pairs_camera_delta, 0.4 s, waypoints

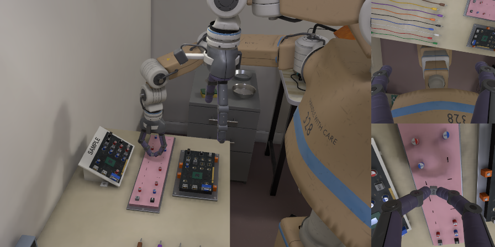R -116 101 1289, -6 84 54, 95 22 -24, 7, tips 0 -11 146, 0 12 146. L 59 -18 736, -5 84 54, -11 -54 84, 126, tips 0 75 146, 0 -74 147. Base. Camera 848, 6 -84 -54

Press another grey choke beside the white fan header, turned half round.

R: position x=+61 y=+3 z=+0 rotation rx=-2.9 ry=+40.8 rz=+25.8 grip=-7 thumb thumb_x=+0 thumb_y=+9 thumb_z=-4 index index_x=+0 index_y=-14 index_z=-6 | L: position x=+0 y=+0 z=+0 rotation rx=+0.0 ry=+0.0 rz=+0.0
